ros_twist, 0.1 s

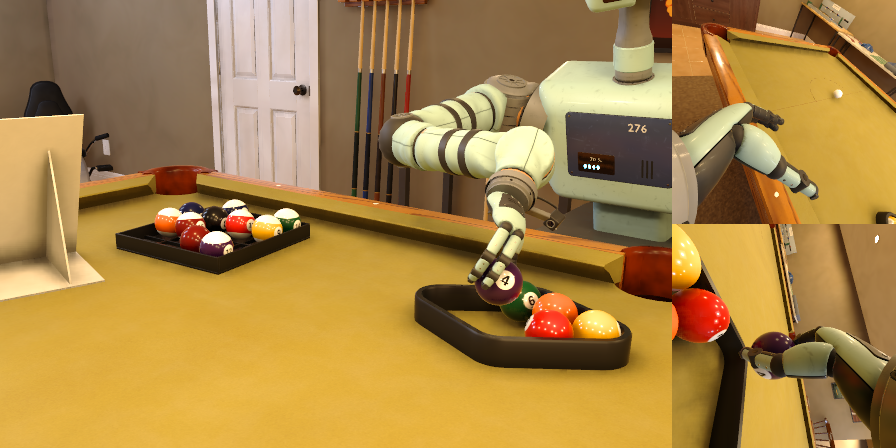R 686 33 95, 52 -23 -82, 74 60 31, 25, tips 58 25 96, 17 73 105, 3 52 105. L 244 473 272, 80 -38 -47, -22 -91 35, 81, tips 13 10 103, 18 -89 104, 3 -89 105. Base. Camera 1389 412 379, -73 -63 -27, -66 75 0

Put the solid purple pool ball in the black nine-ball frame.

right_twist: {linear: {x: -0.004, y: 0.013, z: -0.008}, angular: {x: 0.00, y: 0.03, z: 0.05}}
right_gripper: {position: 0.009}
right_thumb: {thumb_x: 0.000, thumb_y: 0.000, thumb_z: 0.000}
right_index: {index_x: 0.000, index_y: 0.000, index_z: 0.000}
right_middle: {middle_x: 0.000, middle_y: 0.000, middle_z: 0.000}
left_twist: {linear: {x: 0.000, y: 0.000, z: 0.000}, angular: {x: 0.00, y: 0.00, z: 0.00}}
left_gripper: {position: 0.081}
left_thumb: {thumb_x: 0.000, thumb_y: 0.000, thumb_z: 0.000}
left_index: {index_x: 0.000, index_y: 0.000, index_z: 0.000}
left_middle: {middle_x: 0.000, middle_y: 0.000, middle_z: 0.000}
cmd_vel: {linear: {x: 0.000, y: 0.000}, angular: {z: 0.00}}
